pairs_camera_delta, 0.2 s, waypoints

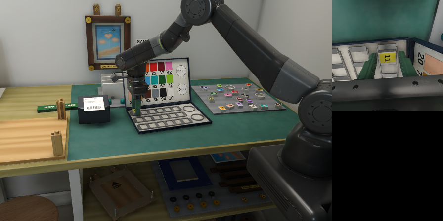R -126 -5 1239, -5 89 44, -35 -43 83, 43. Base. Camera 1382, 5 -89 -45

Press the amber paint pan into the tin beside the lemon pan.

position x=+4 y=-13 z=-6 rotation rx=+0.4 ry=+0.1 rz=+0.0 | base forward=+0 left=+0 turn_left=+0.0
